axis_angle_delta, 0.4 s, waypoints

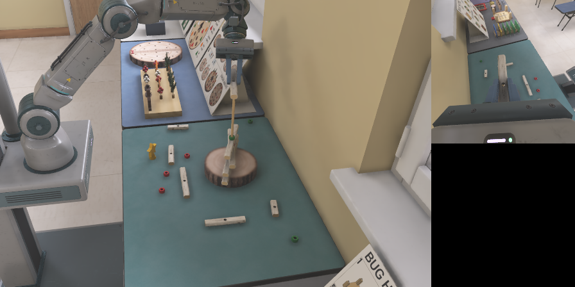R 639 -57 346, -14 -70 -70, -98 19 1, 18. Camera 384 -1112 910, 15 79 -59, 98 -18 2

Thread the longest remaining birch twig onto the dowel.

position: 0.3 -0.3 -11.7; rotation: -0.64 -0.74 0.20 0.1; gripper: 1.1
